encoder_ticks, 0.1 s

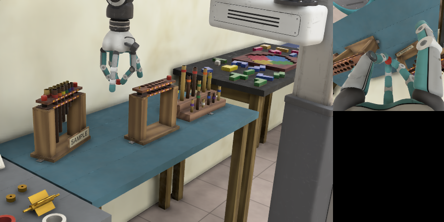R joints -33 47 109 1 24 5, 469 270 847, 0 1 -100, 89 46 1, 12, tips 0 -14 146, 90 -29 145, 8 11 146, -9 11 146, -89 -29 145. Torso joints 770. Base. Camera -609 1001 1223, 71 -61 -34, -64 -77 5
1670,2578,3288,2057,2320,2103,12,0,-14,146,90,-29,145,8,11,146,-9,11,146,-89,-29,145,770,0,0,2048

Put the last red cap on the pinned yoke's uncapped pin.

1722,2528,3330,2049,2335,2132,0,0,-4,140,90,-29,145,3,4,142,-3,4,142,-89,-29,145,770,0,0,2048
